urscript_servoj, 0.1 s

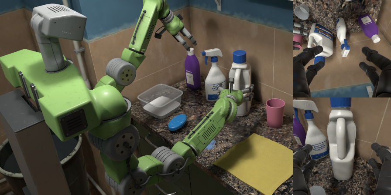R joints -5 4 57 48 59 -49 58, 757 -12 1074, 80 56 -21, 57 -82 0, 118, tips 18 -67 147, 18 67 147, -18 67 147, -18 -67 147. L joints 0 43 70 32 60 -148 -45, 677 200 1273, 53 0 -85, 21 97 13, 78, tips 18 47 147, 18 -47 147, -18 -47 147, -18 47 147. Torso joints 698. Camera -253 -1023 1902, 43 75 -50, 82 -56 -14
servoj([-0.0923, 0.0628, 0.9968, 0.8348, 1.0353, -0.8571, 1.0179]) # right
rq_move(16) # right
set_thumb([0.018, -0.067, 0.147]) # right
set_index([0.018, 0.067, 0.147]) # right
set_middle([-0.018, 0.067, 0.147]) # right
set_ring([-0.018, -0.067, 0.147]) # right
servoj([0.0063, 0.7448, 1.2247, 0.5609, 1.0512, -2.5797, -0.7813]) # left
rq_move(98) # left
set_thumb([0.018, 0.047, 0.147]) # left
set_index([0.018, -0.047, 0.147]) # left
set_middle([-0.018, -0.047, 0.147]) # left
set_ring([-0.018, 0.047, 0.147]) # left
set_torso([0.698])

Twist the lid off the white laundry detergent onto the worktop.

servoj([-0.1226, 0.1781, 0.9212, 0.7529, 1.0144, -0.8014, 0.9873]) # right
servoj([0.0067, 0.7464, 1.2216, 0.5612, 1.0503, -2.5780, -0.7828]) # left
rq_move(97) # left
set_index([0.018, -0.047, 0.146]) # left
set_middle([-0.018, -0.047, 0.146]) # left
set_ring([-0.018, 0.047, 0.146]) # left
